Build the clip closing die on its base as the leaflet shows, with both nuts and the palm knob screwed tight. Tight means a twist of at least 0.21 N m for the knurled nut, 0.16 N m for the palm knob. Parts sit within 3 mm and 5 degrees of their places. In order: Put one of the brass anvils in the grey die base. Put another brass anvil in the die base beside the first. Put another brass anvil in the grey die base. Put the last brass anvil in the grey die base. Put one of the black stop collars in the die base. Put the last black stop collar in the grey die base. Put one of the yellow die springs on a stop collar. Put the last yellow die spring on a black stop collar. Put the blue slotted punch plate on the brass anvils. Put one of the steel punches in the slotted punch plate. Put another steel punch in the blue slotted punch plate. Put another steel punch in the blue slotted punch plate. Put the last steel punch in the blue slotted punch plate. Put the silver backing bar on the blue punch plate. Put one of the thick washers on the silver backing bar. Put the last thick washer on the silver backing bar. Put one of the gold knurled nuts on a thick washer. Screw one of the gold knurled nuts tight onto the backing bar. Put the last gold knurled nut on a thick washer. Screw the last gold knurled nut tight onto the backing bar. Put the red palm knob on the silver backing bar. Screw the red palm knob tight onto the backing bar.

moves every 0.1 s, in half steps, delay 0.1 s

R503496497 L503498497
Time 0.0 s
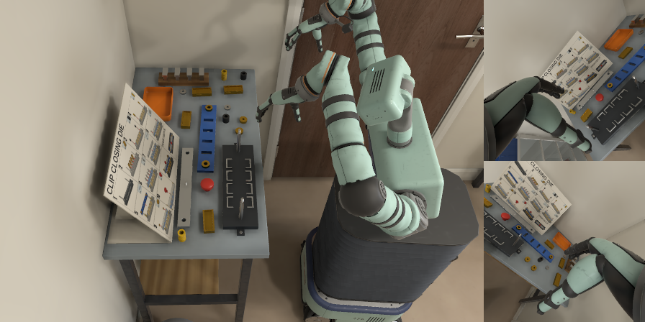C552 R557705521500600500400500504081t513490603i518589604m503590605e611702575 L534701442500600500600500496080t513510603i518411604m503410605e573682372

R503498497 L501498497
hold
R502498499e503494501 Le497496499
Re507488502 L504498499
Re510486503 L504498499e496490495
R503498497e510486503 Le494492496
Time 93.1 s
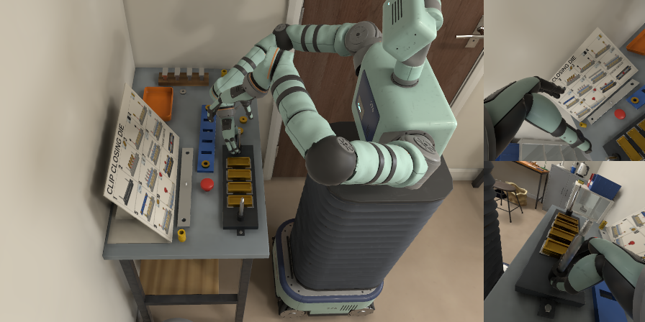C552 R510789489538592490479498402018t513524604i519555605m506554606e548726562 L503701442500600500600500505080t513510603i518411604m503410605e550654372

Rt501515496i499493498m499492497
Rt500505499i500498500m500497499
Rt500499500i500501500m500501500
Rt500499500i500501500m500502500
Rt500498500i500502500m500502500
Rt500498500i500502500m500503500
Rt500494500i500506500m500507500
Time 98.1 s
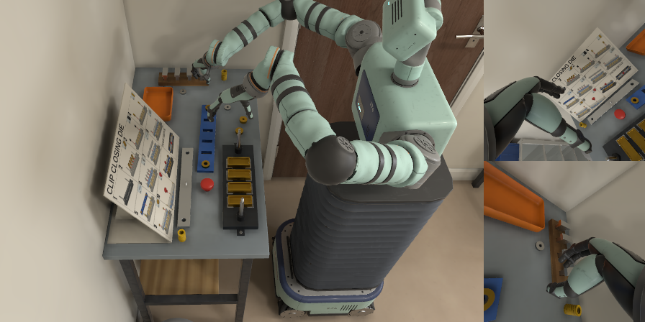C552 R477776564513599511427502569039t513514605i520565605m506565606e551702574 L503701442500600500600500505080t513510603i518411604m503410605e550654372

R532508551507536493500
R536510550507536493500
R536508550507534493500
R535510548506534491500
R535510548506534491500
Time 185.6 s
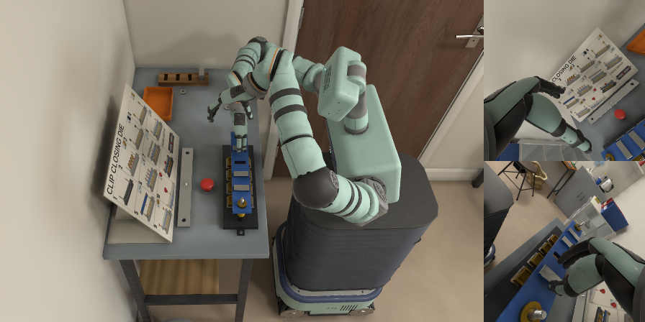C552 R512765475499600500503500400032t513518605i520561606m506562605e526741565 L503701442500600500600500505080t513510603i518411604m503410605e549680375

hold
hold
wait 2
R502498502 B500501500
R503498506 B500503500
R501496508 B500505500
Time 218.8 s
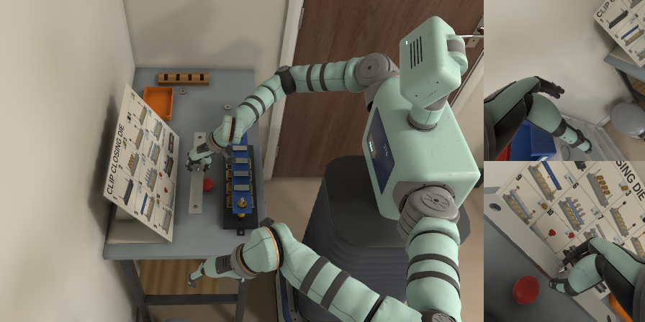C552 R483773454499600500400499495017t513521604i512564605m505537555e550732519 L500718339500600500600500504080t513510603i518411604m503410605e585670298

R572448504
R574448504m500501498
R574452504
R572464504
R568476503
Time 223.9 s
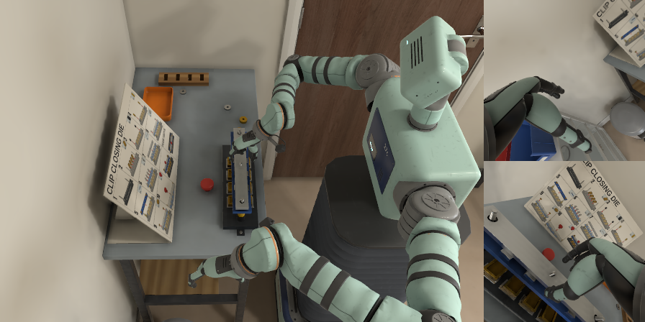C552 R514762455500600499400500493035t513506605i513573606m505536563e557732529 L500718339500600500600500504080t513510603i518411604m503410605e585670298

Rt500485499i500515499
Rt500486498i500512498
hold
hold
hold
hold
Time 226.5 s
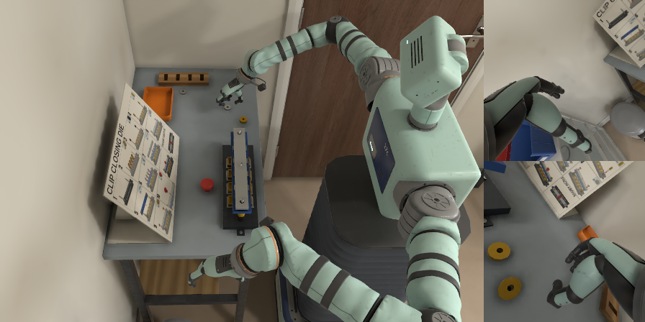C552 R501787540500600499404500473022t514515590i513563591m505537562e590713556 L499718339500600500600500504080t513510603i518411604m503410605e584670298

R495534546
R497526527
R500512512
hold
hold
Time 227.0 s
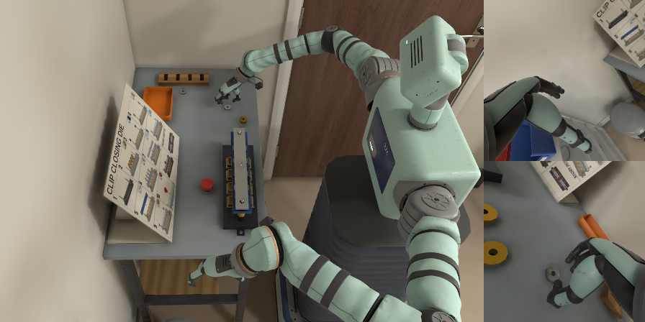C552 R500793547500600499404500471022t514515590i513563591m505537562e589720554 L499718339500600500600500504080t513510603i518411604m503410605e584670298

hold
hold
R502498498
R501496496
hold
R502496500
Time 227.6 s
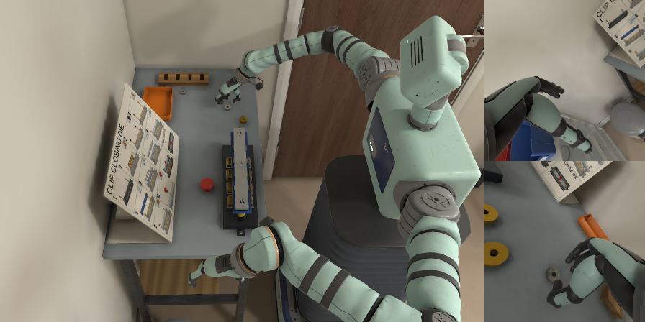C552 R500793547500600500404500471022t514515590i513563591m505537562e589719554 L499718339500600500600500504080t513510603i518411604m503410605e584670298

hold
hold
R502514500
R500528500500498500500
R500530498
R502524498
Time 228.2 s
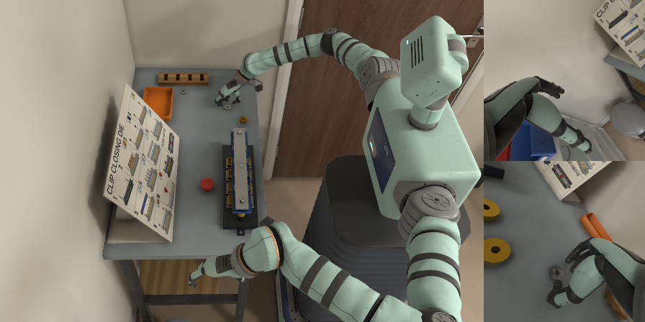C552 R500797547500600500405500470022t514515590i513563591m505537562e588724552 L500718339500600500600500504080t513510603i518411604m503410605e584670298

R502512500
R502502500
Ri500501501
hold
Rt500502500i500498501
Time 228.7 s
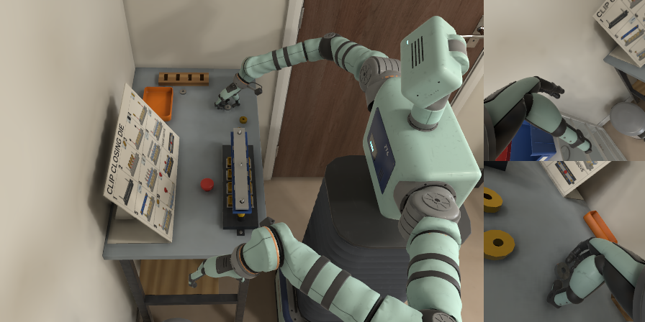C552 R500800547500600500405500470022t514515590i514563591m505537562e587725552 L500718339500600500600500504080t513510603i518411604m503410605e584670298

Rt500504500i500496501
Rt500505500
Ri501496500
Ri501496500
Rt501502500i501496501
Rt501502500i500496501
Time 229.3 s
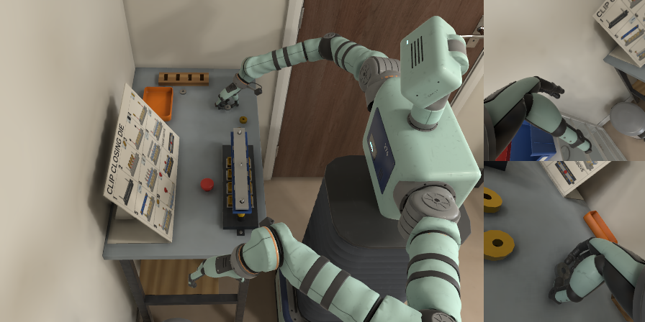C552 R500800547500600500405500470014t514520590i515558591m505537562e587725552 L500718339500600500600500504080t513510603i518411604m503410605e584670298

Rt501503500i500498501
Rt499500500i500499500
Rt500502499i500498499m500500497
hold
Rt500503499i500496499
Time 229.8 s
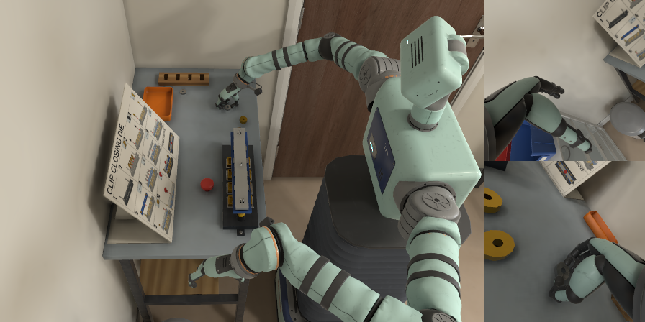C552 R500800547500600500405500470012t514522590i515556591m505537561e587725552 L500718339500600500600500504080t513510603i518411604m503410605e584670298

Rm500500497
hold
hold
R502492500m500500497
R502486500
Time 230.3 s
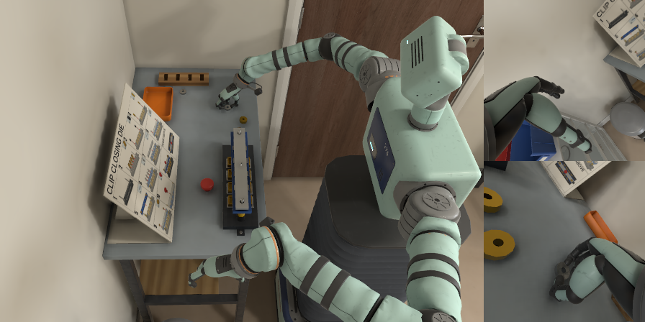C552 R500800547500600500405500470011t514522590i514556591m505537557e587725552 L500718339500600500600500504080t513510603i518411604m503410605e584670298

R502480500
R504478497
R504476491
R504476481
R509470464
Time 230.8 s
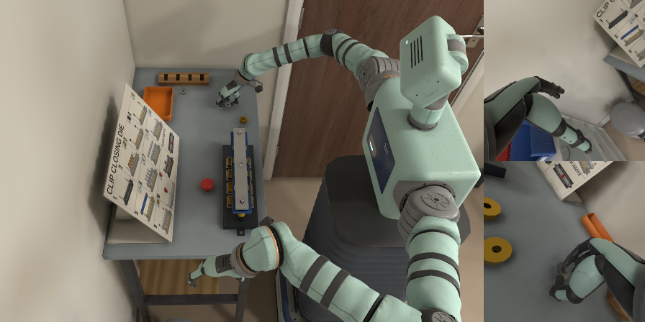C552 R500795545500600500405500470011t514523590i514556591m505537555e588720554 L500718339500600500600500504080t513510603i518411604m503410605e584670298

R512462445
R515452430
R519444419
R520442415
R520442415
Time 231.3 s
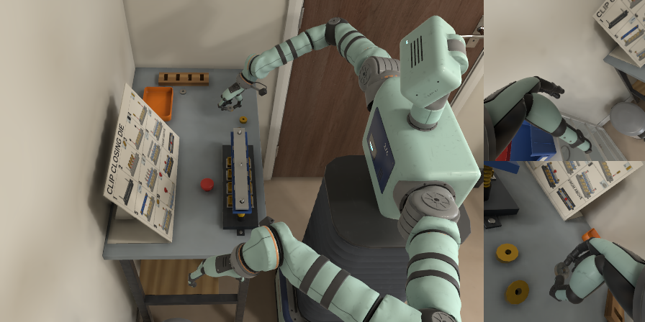C552 R504783528500600500405500470011t514523590i514556591m505537555e590710556 L499718339500600500600500504080t513510603i518411604m503410605e584670298

R518442417
R518442415498498498500
R518444415
R516448415
R517458419
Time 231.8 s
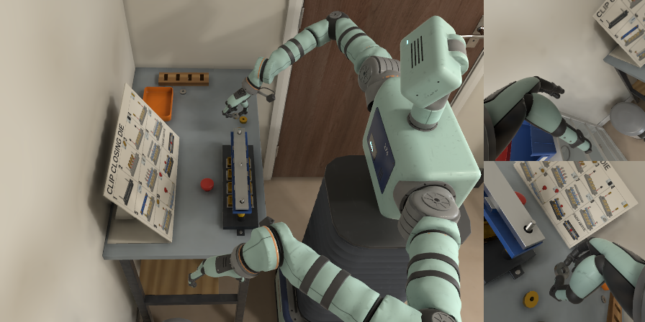C552 R508769505500600500405500470011t514523590i514556591m505537555e586708556 L499718339500600500600500504080t513510603i518411604m503410605e584670298

R516470428
R514486444
R511498463
R507500482
R503498495
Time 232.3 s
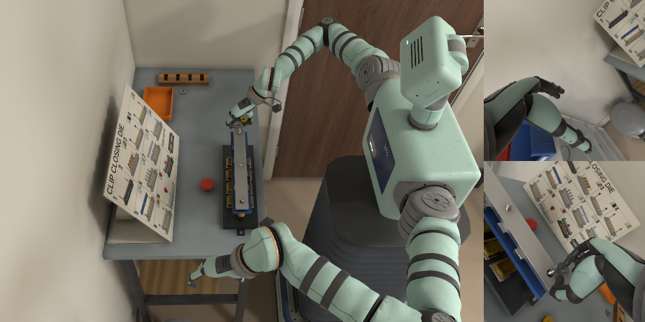C552 R511764489500600500405500470011t514523590i514556591m505537555e581713553 L499718339500600500600500504080t513510603i518411604m503410605e584670298

hold
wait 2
R502498500
Rt499501500m500501499
R502498502
R502498502
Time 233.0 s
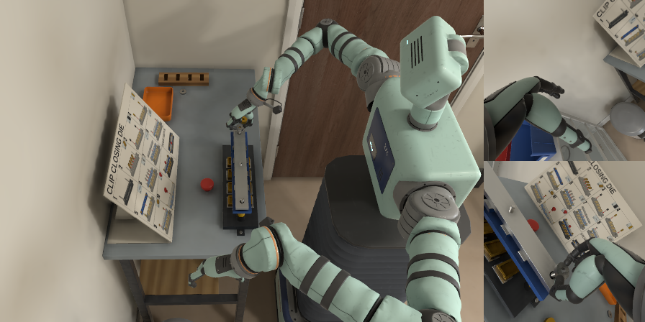C552 R511764489501600499405500469012t514522590i514556591m505537554e581713553 L499718339500600500600500504080t513510603i518411604m503410605e584670298

hold
hold
R502502500
R502506500500500498500
R502508500
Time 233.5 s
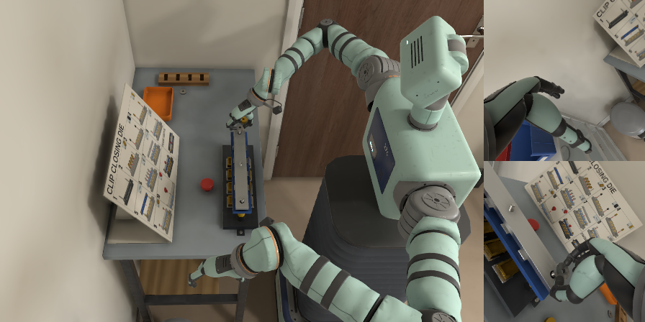C552 R511766489501600499405501469012t514522591i514556591m505538554e581714553 L500718339500600500600500504080t513510603i518411604m503410605e584670298

R502508500
R502506500
hold
hold
hold
R502504500
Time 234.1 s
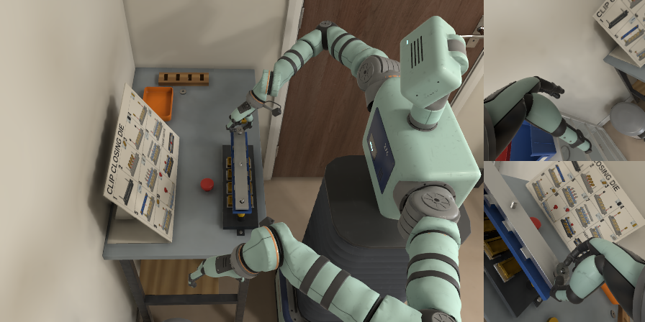C552 R511767489501600499405501469012t514522591i514556591m505538554e581715553 L500718339500600500600500504080t513510603i518411604m503410605e584670298

R502512500
R502512502
R502510502
hold
hold
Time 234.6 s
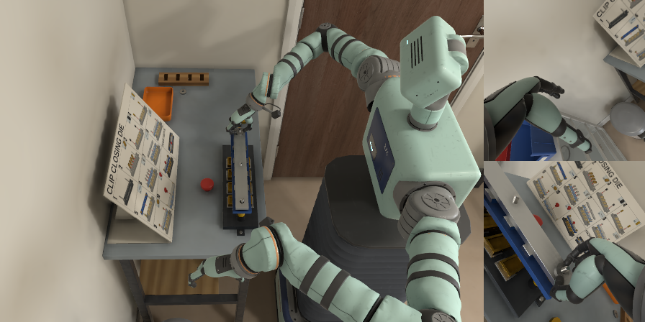C552 R511770489502600499405501469012t514522591i514556591m505538554e581717552 L500718339500600500600500504080t513510603i518411604m503410605e584670298

Ri501497499
Rt500501500i500499500
Rt500499500i500501500
Rt500498500
Rt500498500i500502500
Rt500497500i500503500
Rt499493501i499507500m500500501
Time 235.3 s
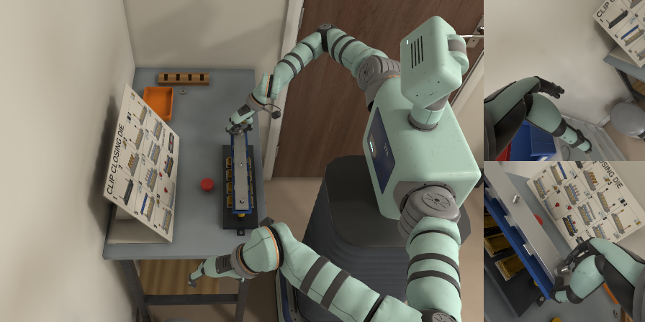C552 R511770489502600499405501469015t514520590i515557591m505538554e581717552 L499718339500600500600500504080t513510603i518411604m503410605e584670298

Rt499492500i498509500m500499504
Rt499493500i498508501m500499506
Rt500495500i499506501m500499506
Rt501500500i500500501
Ri500498500m500500502
